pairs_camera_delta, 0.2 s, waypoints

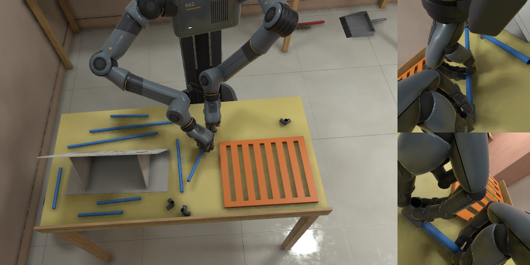R 24 60 1405, 1 65 76, 95 24 -22, 6, tips 17 31 124, 24 55 124, 6 54 125, -14 43 56. L 48 -29 1444, 4 47 88, -10 -87 48, 7, tips 17 -35 124, 24 -58 124, 6 -60 124, -14 -42 56. Base. Camera 2051, -6 -50 -86

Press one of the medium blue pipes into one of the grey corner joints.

R: position x=+1 y=-2 z=+1 rotation rx=+0.0 ry=+0.0 rz=-0.1 grip=-6 thumb thumb_x=+3 thumb_y=+24 thumb_z=-8 index index_x=-1 index_y=-10 index_z=-4 middle middle_x=+0 middle_y=-10 middle_z=-5 ring ring_x=+0 ring_y=+0 ring_z=+0 | L: position x=+0 y=+0 z=+1 rotation rx=+0.1 ry=-0.1 rz=+0.0 grip=-7 thumb thumb_x=+3 thumb_y=-18 thumb_z=-6 index index_x=-1 index_y=+11 index_z=-4 middle middle_x=+0 middle_y=+7 middle_z=-3 ring ring_x=+0 ring_y=+0 ring_z=+1
